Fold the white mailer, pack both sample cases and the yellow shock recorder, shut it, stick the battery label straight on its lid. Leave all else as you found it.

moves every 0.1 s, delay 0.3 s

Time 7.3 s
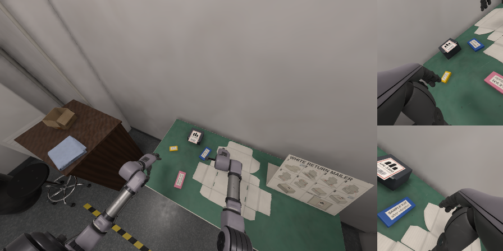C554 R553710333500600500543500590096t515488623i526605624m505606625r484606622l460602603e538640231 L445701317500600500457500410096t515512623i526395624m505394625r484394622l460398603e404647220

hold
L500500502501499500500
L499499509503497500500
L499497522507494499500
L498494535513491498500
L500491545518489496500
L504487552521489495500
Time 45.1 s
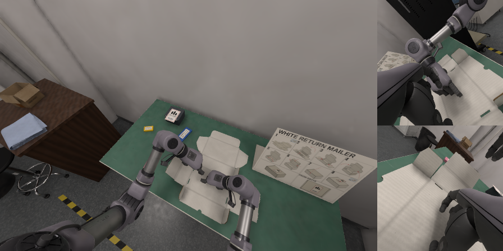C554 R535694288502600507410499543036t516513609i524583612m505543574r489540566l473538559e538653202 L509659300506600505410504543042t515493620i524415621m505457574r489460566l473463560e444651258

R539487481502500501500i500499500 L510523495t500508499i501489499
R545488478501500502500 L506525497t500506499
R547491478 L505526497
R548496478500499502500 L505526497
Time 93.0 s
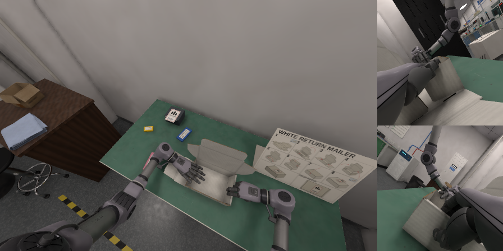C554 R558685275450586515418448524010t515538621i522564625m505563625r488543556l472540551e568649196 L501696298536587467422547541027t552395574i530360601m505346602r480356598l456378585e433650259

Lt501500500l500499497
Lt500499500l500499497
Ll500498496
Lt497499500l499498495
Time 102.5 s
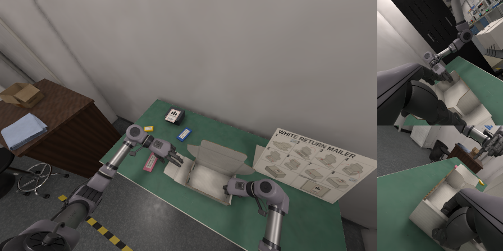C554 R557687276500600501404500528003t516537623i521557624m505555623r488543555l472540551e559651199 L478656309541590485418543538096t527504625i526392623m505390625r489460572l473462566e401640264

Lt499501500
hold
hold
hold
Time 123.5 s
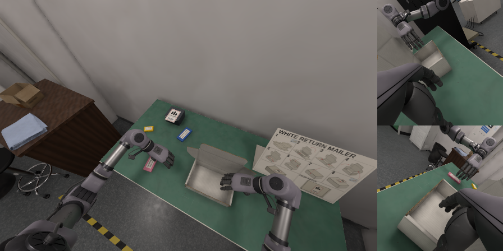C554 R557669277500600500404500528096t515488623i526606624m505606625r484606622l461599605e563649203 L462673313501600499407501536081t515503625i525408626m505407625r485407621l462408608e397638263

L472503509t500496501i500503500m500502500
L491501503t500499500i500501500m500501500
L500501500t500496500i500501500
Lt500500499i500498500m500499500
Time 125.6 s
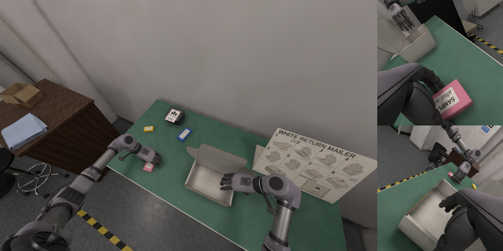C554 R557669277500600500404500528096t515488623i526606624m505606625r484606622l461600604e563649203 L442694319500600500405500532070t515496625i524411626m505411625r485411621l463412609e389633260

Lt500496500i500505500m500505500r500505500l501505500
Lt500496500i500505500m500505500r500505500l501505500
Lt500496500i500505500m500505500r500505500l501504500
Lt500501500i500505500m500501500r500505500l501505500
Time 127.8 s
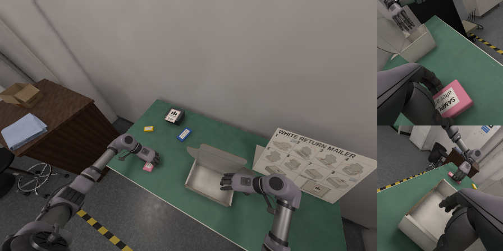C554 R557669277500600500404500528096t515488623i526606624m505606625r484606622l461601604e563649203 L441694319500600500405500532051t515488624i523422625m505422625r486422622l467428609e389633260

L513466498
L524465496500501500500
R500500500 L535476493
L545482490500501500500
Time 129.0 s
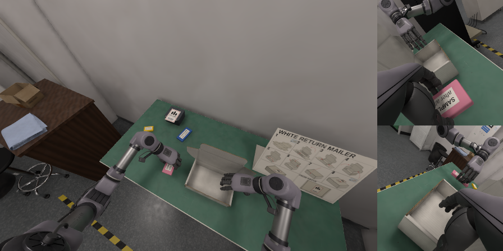C554 R557669277500600500404500528096t515488623i526606624m505606625r484606622l461601604e562649203 L478673309500600499406500535051t515488624i523422625m505422625r486422622l467428609e408644261

L546493481500501499500
L547495483500502500500
L549497484
L550499487500501499500
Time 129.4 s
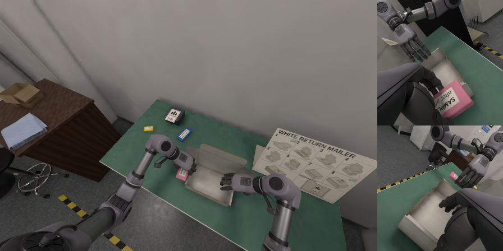C554 R557669277500600500404500528096t515488623i526606624m505606625r484606622l461601604e562649203 L498670300500600500407500537051t515488624i523422625m505422625r486422622l467428609e429651257

L546501489500501499500
L530501494
L510500498
hold
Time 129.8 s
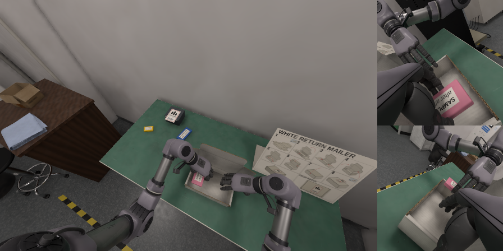C554 R557669277500600500404500528096t515488623i526606624m505606625r484606622l461601604e562649203 L519669294500600500408500539051t515488624i523422625m505422625r486422622l467428609e452652250

hold
L500520500
L500540500
L498548499
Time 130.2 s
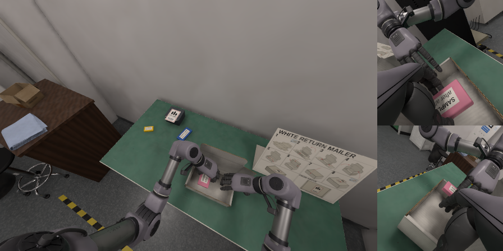C554 R557669277500600500404500528096t515488623i526606624m505606625r484606622l461601604e563649203 L524669293500600500408500539051t515488624i523422625m505422625r486422622l467428609e460651247

L498543500
L500534501
L500523500
L500511500
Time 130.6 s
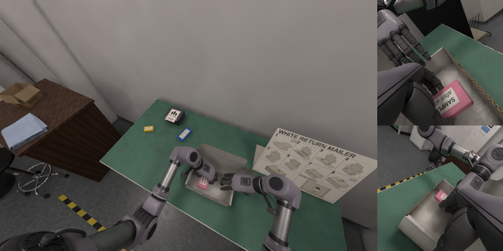C554 R557669277500600500404500528096t515488623i526606624m505606625r484606622l461601604e563649203 L524685293500600499408500539051t515488624i523422625m505422625r486422622l467428609e457652245

L500504500t501488499i500506499m500504499
Lt500496500i500502500m500501500r500501500
L500500500t500501500i500499500m500499500r500499500
Ll500499500
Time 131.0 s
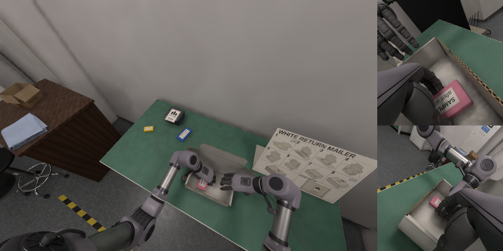C554 R557669277500600500404500528096t515488623i526606624m505606625r484606622l461601604e563649203 L524693293500600500408500539051t515488624i523422625m505422625r486422622l467428609e455652244

Li500499500m500499500r500498500l500498500
Lt500501500i500499500m500499500
Lt500503500i500497500m500497500r500497500l499496500
Lt500507500i501493500m500492500r499492500l498493500
Lt500505500i501492500m500492500r499492500l497488500
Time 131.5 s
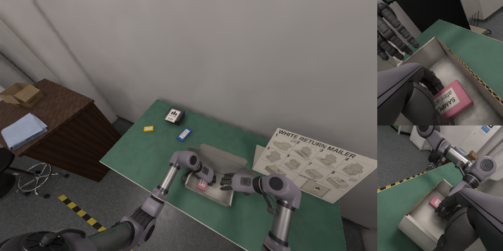C554 R557669277500600500404500528096t515488623i526606624m505606625r484606622l461601604e563649203 L524693293500600500408500539055t515490624i523420625m505420626r486420622l466427609e455653244

Lt500502500l498489500
hold
hold
Ll500499500
hold
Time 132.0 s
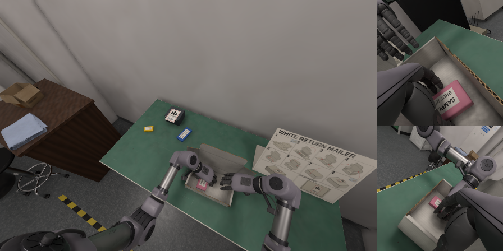C554 R557669277500600500404500528096t515488623i526606624m505606625r484606622l461601604e563649203 L524693293500600500408500539068t515496624i524412625m505412626r486412622l464414610e455653244

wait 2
L500477500
L500454500
R501499498 L498447502
R502498494500501501500 L492453503t500501500i500499500m500498500r500498500l500499500
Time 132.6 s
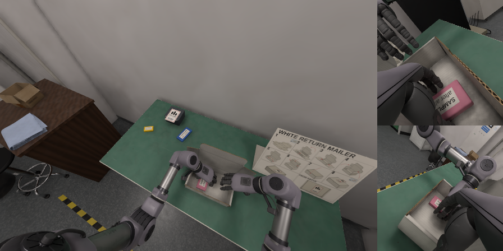C554 R557669277500600500404500528096t515488623i526606624m505606625r484606622l461601604e563649203 L523693293500600500408500539068t515495624i524412625m505412626r486412622l463412609e455652244

R503495486501503503500 L480465505501499499500t500504500i500496500m500496500r500496500l499497499
R505492478503505506500 L468477508502499498500
R506490471503505508500 L455491510501499498500
R507490470503505508500 L450501513501499499500t500501500r500499500
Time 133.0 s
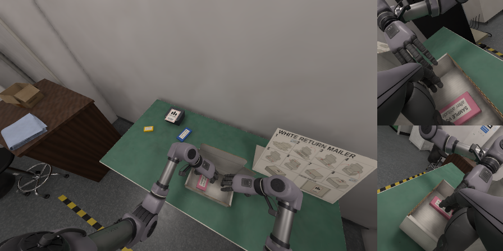C554 R557669275499600500404499529096t515488623i526606624m505606625r484606622l461601604e563649202 L521672294501600500408500539069t515496624i524411625m505411626r485411622l463411609e457652247

R507490471503505507500 L447505517500499499500
R507490472503505507500 L448507520500498499500
R506491474503505506500 L450507525499498500500
R505492477502504505500 L454507529499498500500
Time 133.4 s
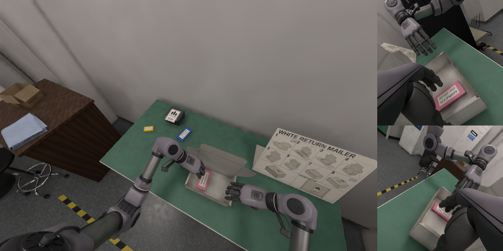C554 R560664264489599506408487536096t515488623i526606624m505606625r484606622l461601604e571649188 L503668299503600503407502538076t515499624i525408625m505408626r485408622l463409608e439652253

R505492479502504505500 L457506535
R505493481502503505500 L460506538500499501500
R505494482501503504500 L464506541499499501500
R504495485501503504500 L467506543499498502500
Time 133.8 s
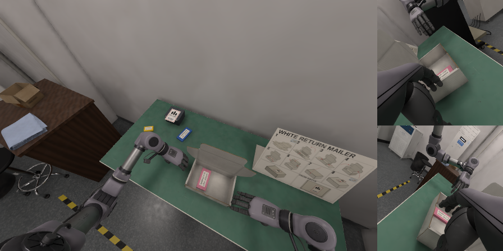C554 R562660253481598510412478542096t515488623i526606624m505606625r484606622l461601604e580643170 L482671310505600501406504535076t515499624i525408625m505408626r485408622l463409608e415646261

R503496486501503504500 L469504546
R503496487502502503500 L471504546
R503496487502502503500 L473504547500499502500
R503496488501502503500 L475503549
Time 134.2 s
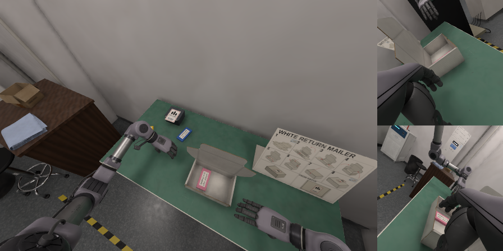C554 R564658246475596514415472545096t515488623i526606624m505606625r484606622l461601604e587636157 L466673328503600500406503533076t515499624i525408625m505408626r485408622l463409608e406638271

R503496489501502503500 L477503550501499502500
R503497491 L479502547501499503500
R502498494500501501500 L488501528
L496501510
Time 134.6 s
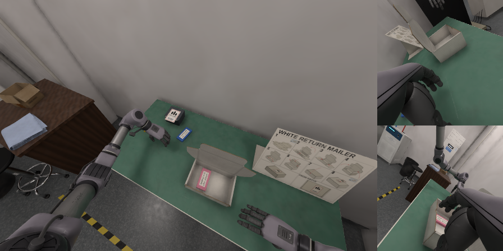C554 R565656241472594517418467547096t515488623i526606624m505606625r484606622l461601604e592627148 L455675348502600499405502532076t515499624i525408625m505408626r485408622l463409608e409631283

hold
hold
hold
L501500500
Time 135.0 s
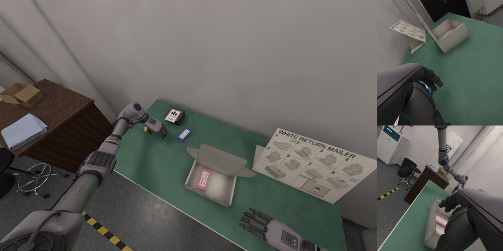C554 R565655239471594517419466548096t515488623i526606624m505606625r484606622l461601604e596621144 L450675358500600500405500531076t515499624i525408625m505408626r485408622l463409608e414623293

hold
L502500499
hold
hold
hold
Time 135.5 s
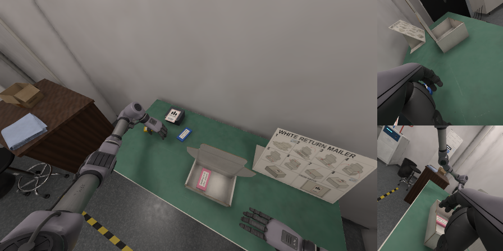C554 R565655239471594517419466548096t515488623i526606624m505606625r484606622l461601604e596621144 L450675358500600500405500531076t515499624i525408625m505408626r485408622l463409608e414624293

B500500499
B500504491
B501509475
L499500501 B502516458
B503521444
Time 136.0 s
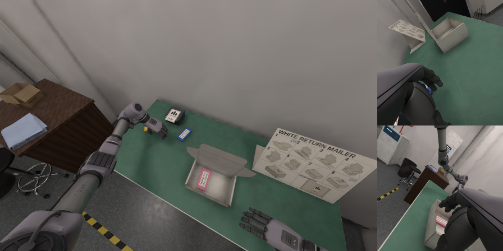C554 R565655239471594517419466548096t515488623i526606624m505606625r484606622l461601604e596621144 L451675358500600500405500531076t515499624i525408625m505408626r485408622l463409608e414624293

B504524436
B504525434
B503524436
B503520445
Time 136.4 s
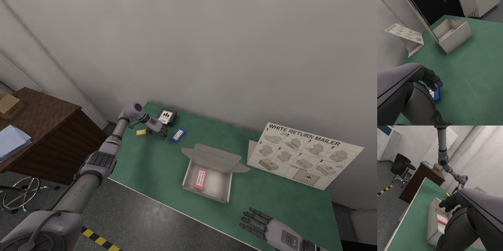C554 R565655239471594517419466548096t515488623i526606624m505606625r484606622l461601604e596621144 L451675358500600500405500531076t515499624i525408625m505408626r485408622l463409608e414624293

B502515458
B501508476
R500500500
hold
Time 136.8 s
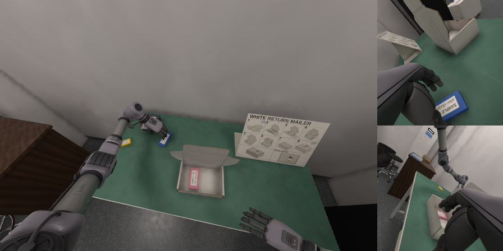C554 R565655239470594517419466548096t515488623i526606624m505606625r484606622l461601604e596621144 L450675358499600500405500531076t515499624i525408625m505408626r485408622l463409608e414624293

hold
hold
hold
hold
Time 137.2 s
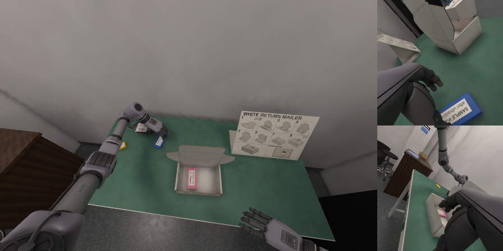C554 R565655239471594517419466548096t515488623i526606624m505606625r484606622l461601604e595621144 L451675358500600500405500531076t515499624i525408625m505408626r485408622l463409608e414624293

L501516499
L501531499500501500500
L502536498
L501530500
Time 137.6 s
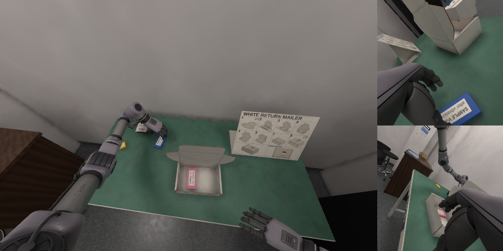C554 R565655239471594517419466548096t515488623i526606624m505606625r484606622l461601604e595621144 L450676358500600500405500531076t515499624i525408625m505408626r485408622l463409608e414624293

L500526500
L500521500
L500511500
L500504500
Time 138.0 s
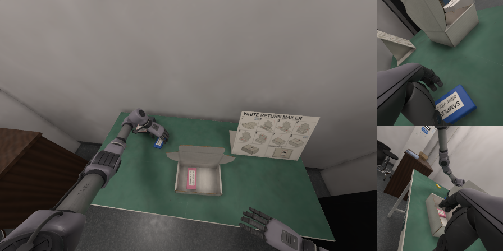C554 R565655239471594517419466548096t515488623i526606624m505606625r484606622l461601604e595621144 L451690358500600500405500532076t515499624i525408625m505408626r485408622l463409608e418624294

hold
Lt500496500i500504500m500503500r500503500l501503501
Lt500495500i499505500m500505500r500505500l501504501
Lt500495500i499506500l501504501
Lt500495500i499505500m500505500r500505500l501504500
